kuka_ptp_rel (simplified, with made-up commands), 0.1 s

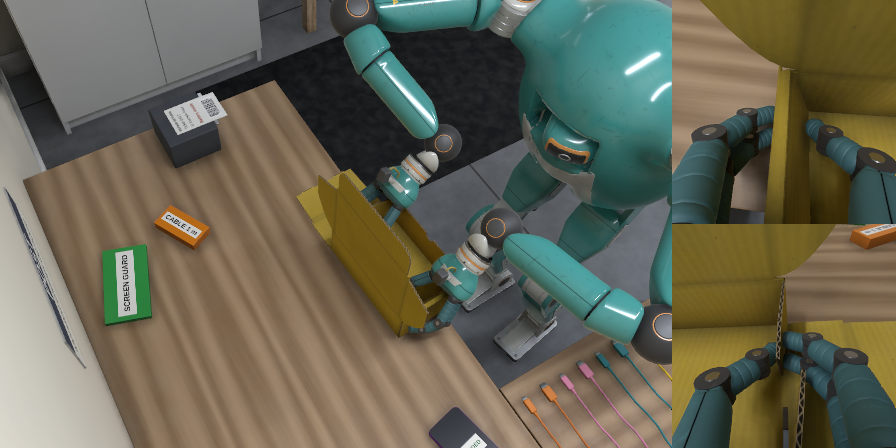R joints 112 56 -104 130 -161 85 29, 549 -119 35, 84 -2 -55, -3 -100 -1, 0, tips 0 -10 145, 12 5 144, -12 4 146. L joints 89 54 -69 119 -152 84 -4, 585 101 31, 73 -1 -68, -3 -100 -1, 24, tips 0 28 146, 12 -13 147, -12 -13 148. Torso joints 384. Base. Camera 1042 440 1199, -33 -43 -84, -81 59 2

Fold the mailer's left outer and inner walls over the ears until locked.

R: PTP_REL {A1 -0.01, A2 0.04, A3 -0.01, A4 0.06, A5 -0.04, A6 0.02, A7 0.02}
L: PTP_REL {A1 0.02, A2 -0.03, A3 -0.01, A4 0.04, A5 -0.01, A6 0.07, A7 0.02}
L: GRIP(0.0)
L: SET_thumb({thumb_x 0.0, thumb_y -10.8, thumb_z -5.1})
L: SET_index({index_x 0.0, index_y 8.2, index_z -3.9})
L: SET_middle({middle_x 0.0, middle_y 7.7, middle_z -3.9})
